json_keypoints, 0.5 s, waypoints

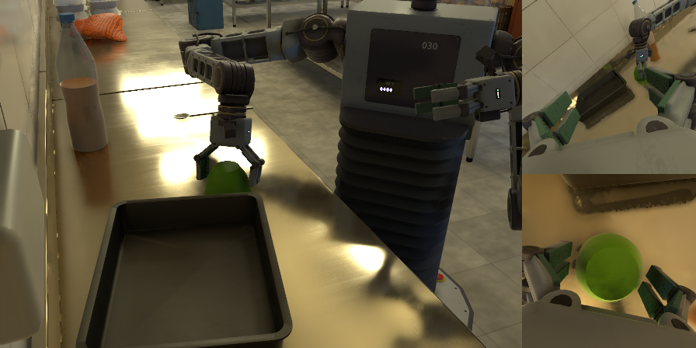R 490 -317 25, 30 6 -95, 13 -99 -2, 112. L 455 77 261, 40 -90 -17, -89 -34 -30, 112. Camera 1372 167 591, -80 -36 -48, -41 91 0
{"right": {"points": [453.7, -323.6, 139.5, 481.1, -251.3, 26.5, 498.7, -382.0, 24.1]}, "left": {"points": [406.2, 184.7, 282.1, 395.8, 54.2, 241.9, 513.5, 99.6, 280.9]}}

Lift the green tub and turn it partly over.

{"right": {"points": [453.7, -323.7, 135.9, 484.0, -271.2, 22.6, 496.2, -362.3, 21.0]}, "left": {"points": [406.4, 184.6, 281.8, 396.0, 54.1, 241.8, 513.6, 99.5, 280.8]}}
